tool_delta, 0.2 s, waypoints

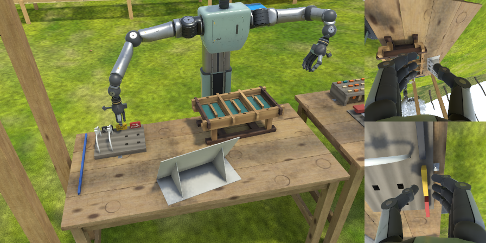R -463 1160 1625, 0 100 0, -17 0 98, 28, tips 0 -24 145, 23 22 146, 0 22 146, -23 22 147. L 708 868 1670, -44 82 -38, 26 -29 -92, 34, tips 0 27 145, 23 -25 147, 0 -25 147, -23 -25 147. Base. Camera 1251, -3 59 81, 100 6 0

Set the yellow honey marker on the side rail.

R500500519500500500493t500505500i500496500m500495500r500494499 L500500500500500500501t500500500i500501500m500501500r500501500 B500500500
